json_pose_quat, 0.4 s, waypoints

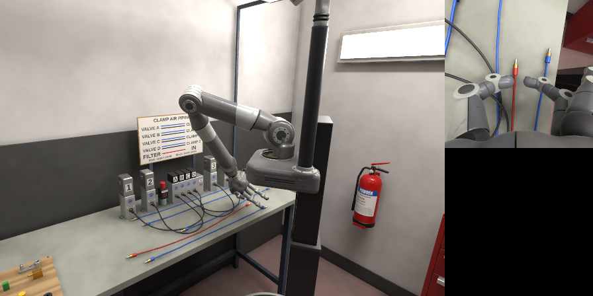R 226 -207 52, -30 -41 -86, -90 41 12, 17, tips 0 -21 157, 30 124 157, 0 19 160, -30 125 157. Base. Camera -36 1106 720, 29 -92 -27, -95 -30 2
{"arm": {"position": [0.226, -0.207, 0.052], "rotation": [0.249, 0.536, -0.802, 0.090], "gripper": 0.017, "thumb": [0.000, -0.021, 0.157], "index": [0.030, 0.124, 0.157], "middle": [0.000, 0.019, 0.160], "ring": [-0.030, 0.125, 0.157]}, "base": [0.000, 0.000, 0.000]}

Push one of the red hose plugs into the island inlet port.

{"arm": {"position": [0.227, -0.206, 0.018], "rotation": [0.251, 0.528, -0.807, 0.087], "thumb": [0.000, -0.021, 0.158], "index": [0.030, 0.125, 0.157], "ring": [-0.030, 0.124, 0.156]}}
